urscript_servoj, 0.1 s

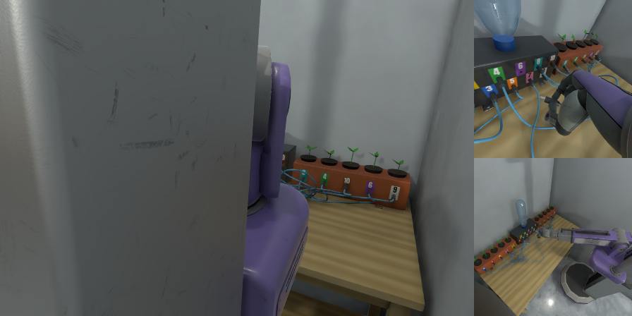R joints -24 78 86 -38 -59 105, 685 182 103, 30 23 -93, 51 -86 -5, 0, tips 17 37 105, 20 56 102, 7 33 70, -8 28 64, -17 31 56. Torso joints 705. Base. Camera -294 -174 444, 89 35 -30, 38 -92 5
servoj([-0.4152, 1.3646, 0.086, -0.6558, -1.0334, 1.8390])
rq_move(255)
set_thumb([0.017, 0.037, 0.105])
set_index([0.020, 0.056, 0.102])
set_middle([0.007, 0.033, 0.070])
set_ring([-0.008, 0.028, 0.064])
set_little([-0.017, 0.031, 0.056])
set_torso([0.705])
set_base([0.000, 0.000, 0.0000])

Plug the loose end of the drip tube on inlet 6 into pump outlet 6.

servoj([-0.4603, 1.3640, 0.145, -0.7329, -1.2525, 2.1604])
set_thumb([0.022, 0.062, 0.083])
set_index([0.024, 0.035, 0.084])
set_ring([-0.008, 0.028, 0.063])
set_little([-0.017, 0.031, 0.057])
set_base([0.000, 0.000, 0.0001])
